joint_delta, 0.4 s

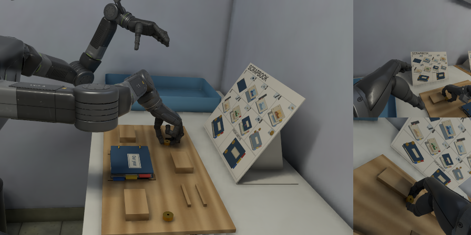R joints 102 20 -96 93 57 -74 76, 588 -15 29, 0 0 -100, 100 6 0, 18, tips 16 31 124, 23 64 125, 7 63 125, -10 41 59, -21 40 53. L joints 65 42 3 101 76 -88 39, 548 283 292, 21 -73 -65, -96 -3 -28, 96, tips 15 12 123, 21 -106 124, 4 -106 125, -13 -107 122, -28 -104 102. Torso joints 183. Base. Camera 405 -1064 521, 18 92 -36, 98 -16 10

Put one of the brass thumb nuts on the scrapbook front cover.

R519555520492629640180485t500511497i500494499m499494498r500501497l500501498 L505501500500501498502500t500500500 T498 B500500500
